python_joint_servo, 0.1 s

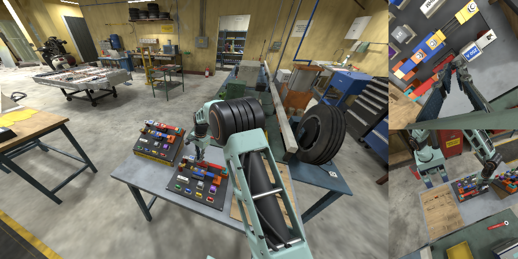R joints -40 45 -7 81 6 54 -125, 506 336 87, 0 0 -100, 40 92 0, 12. Torso joints 399. Base. Camera 1 168 690, 75 30 -59, 37 -93 0
arm.servo_j([-0.699, 0.789, -0.130, 1.411, 0.112, 0.949, -2.188])
arm.gripper.move(0.012)
torso.move(0.399)
base.move(0.000, 0.000, 0.000)

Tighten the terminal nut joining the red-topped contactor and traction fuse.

arm.servo_j([-0.771, 0.799, -0.245, 1.410, 0.213, 0.959, -1.793])
arm.gripper.move(0.000)
